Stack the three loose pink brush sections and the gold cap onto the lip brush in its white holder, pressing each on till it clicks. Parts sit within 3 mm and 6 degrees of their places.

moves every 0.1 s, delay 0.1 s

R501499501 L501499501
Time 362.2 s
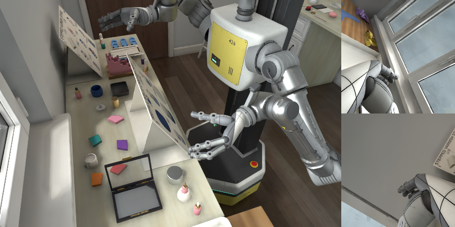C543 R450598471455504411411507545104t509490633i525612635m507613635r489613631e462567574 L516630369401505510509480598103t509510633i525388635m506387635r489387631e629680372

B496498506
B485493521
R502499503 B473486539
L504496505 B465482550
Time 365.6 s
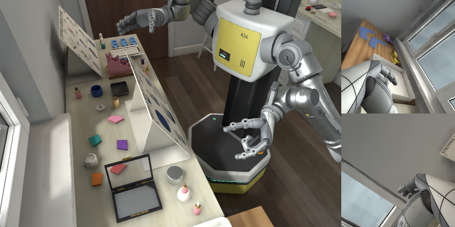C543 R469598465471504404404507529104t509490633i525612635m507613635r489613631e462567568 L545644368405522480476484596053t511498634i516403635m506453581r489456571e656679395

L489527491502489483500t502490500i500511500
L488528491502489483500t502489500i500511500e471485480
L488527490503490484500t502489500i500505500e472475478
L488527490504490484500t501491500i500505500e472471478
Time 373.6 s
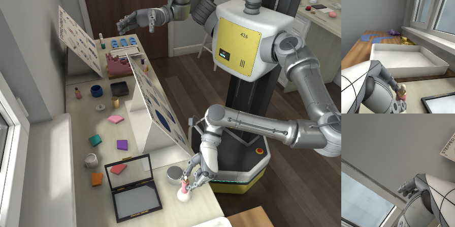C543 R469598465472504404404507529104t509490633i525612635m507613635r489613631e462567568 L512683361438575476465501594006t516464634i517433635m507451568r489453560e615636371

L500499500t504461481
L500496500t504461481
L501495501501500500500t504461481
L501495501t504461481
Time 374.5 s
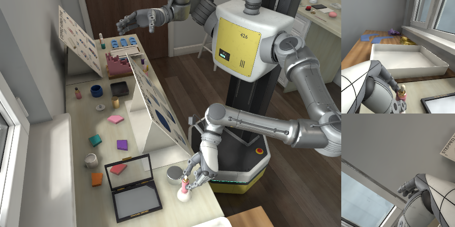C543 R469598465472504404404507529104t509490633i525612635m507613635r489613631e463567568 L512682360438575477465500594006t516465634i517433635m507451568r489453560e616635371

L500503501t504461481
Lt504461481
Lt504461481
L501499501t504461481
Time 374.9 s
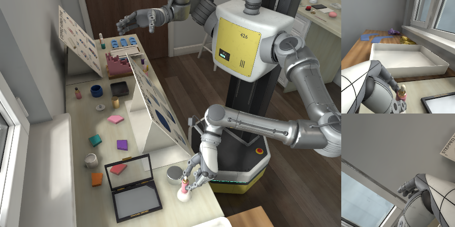C543 R469598465472504404404507529104t509490633i525612635m507613635r489613631e462567568 L512683361438575477465500594006t516465634i517433635m507451568r489453560e616636371

Lt504461481
Lt504461481
Ri499500500m500493500r500498500 Lt504461481
Ri496500500m499472494r499479500 Lt504461481
Ri493500500m499446474r499445485 Lt504461481
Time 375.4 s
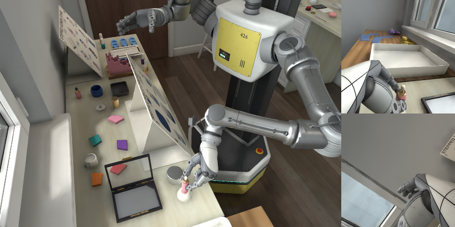C543 R469598465472504404404507529104t509490633i524612635m506608635r489611631e462567568 L512683361438575477465500594006t516465634i517433635m507451568r489453560e616636371

Ri493500499m500446451r500438458 Lt504461481
Rr501457444 Lt504461481
Ri498502499r502486458 Lt504461481
Lt504461481
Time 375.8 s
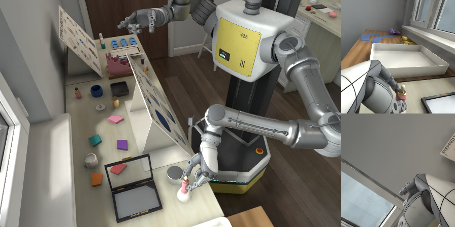C543 R469598465472504404404507529073t509490633i517608635m506549591r488545591e462567568 L512683361438575477465500594006t516465634i517433635m507451568r489453560e616636371

Rm500499494 Lt504461481
R499499500t501504501i499500500r500500498 Lt503470487i506531486
R492499497t501507501i500496500r500500499 Lt501489497i502511497
R483499494501501500500t502509500i500493500 Lt500501500i501500500
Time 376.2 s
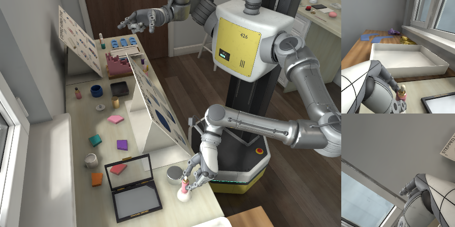C543 R468598464472504404404507529069t509492634i516609635m506547581r489544572e462568568 L512683361438575477465500594006t516465634i517433635m507451567r489453560e616636371

R471500490504502499500t501510500i500491500 Li501499500
R461503488507504498500t502510500i500491500
R454509490510506496500t502510500i500490500e496507503 Lt500500499i500500499
R452514493513507495500t502511500i500489500e497505500 L502498501t500502500i500498500
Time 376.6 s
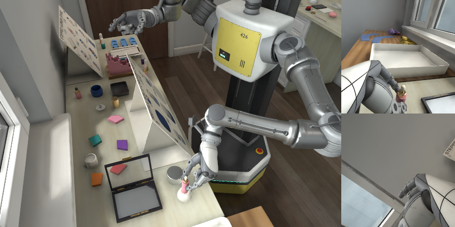C543 R457599460469510406406507532053t511503634i516598636m506547580r489544571e461571570 L512683361438575477465500594010t516467634i517431636m507451567r489453560e616636371

R453519498515508494500t502511500i500489500e497505496 L507494502t499508500i499493500m500501504r500501503
R455524502516509494500t502510500i500490500 L515488504t498511500i499489500m500502507r500503506
R458528507515509494500t500503500i500496500 L524482502t498511500i499489500m500502508r500503507
R460531511514509494500t501516498i502483497m501500497r500500498 L532478496500499500500t499510500i500489500m500500507r500502507
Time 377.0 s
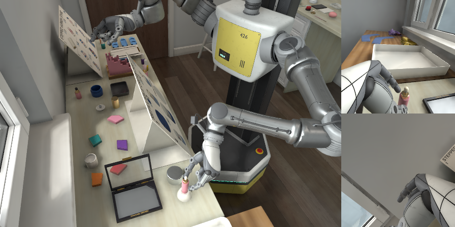C543 R436609459460532414410506544033t513517634i516585636m506547580r489544571e459573570 L515681361438575477465500594019t515474634i517424635m507453571r489455563e618634371

R464534516512508494500t500498500i500497500m501500500r499500500 L537479484500498500500t499507500m500500505
R467536519509506495500t500499500r500500501 L537482472500497500500i500497500m500500504r500500503
R471539523506504497500t500496501r500500501 L536484465500497500500m500500502
R473541527504503498500e494516512 L536485463500497500500
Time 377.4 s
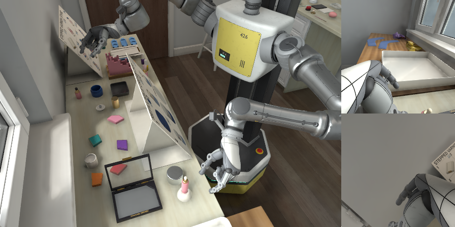C543 R419624465455549426416505554026t514520634i517578635m507546580r489543571e456578570 L529672355439575475463500593034t513484634i517414635m507453579r489457570e634625372

R477541530e496517517 L535485463
R480540531500500500500e497518520 L535486463500498500500
R482542532499500501500e497519521 L533487465500497500500
R483542533 L529488469
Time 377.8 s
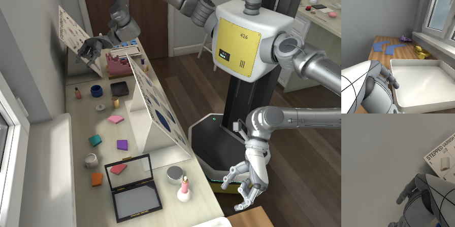C543 R409642477454553429417504556026t514521634i516580636m507547580r489544571e455585577 L544667338439575474460500591035t513485634i516414635m507453580r489456571e650617377

R484543532502500500500 L522491476
R485543531504501498500 L516493483
R484543529507503496500 L509496492
R483543526510504495500e494511492
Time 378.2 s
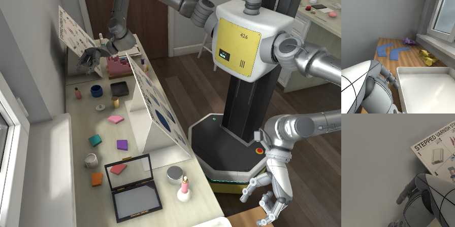C543 R402661490454554430418504557026t514521634i516580636m507547580r489544571e454593585 L554663327440575473458500591035t513485634i516414635m507453580r489456571e658611381

R483541520512504494500
R485538515512505494500
R488530510509504495500
R491521505506502497500
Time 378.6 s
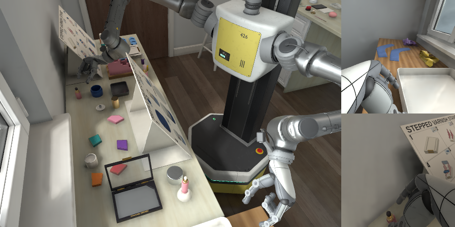C543 R394680499455568442421501562026t514521634i516580636m507547580r489544571e451598581 L555663327440575473458500591035t513485634i516414635m507453580r489456571e658611381

R495510503503501498500
hold
hold
R501499501
